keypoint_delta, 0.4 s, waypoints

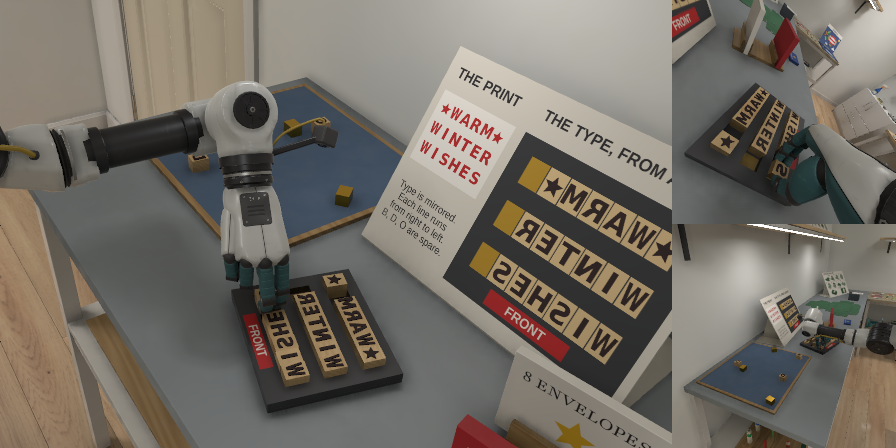R -51 601 647, -2 100 -1, 26 0 -97, 17, tips 16 31 124, 24 62 126, 7 63 125, -10 43 56, -22 42 51. Base. Camera 635, 4 60 80, 100 -6 0

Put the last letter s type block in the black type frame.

R500500499501501498499501506t500499500i500501500m500501500r500500500l500500500 B500501500
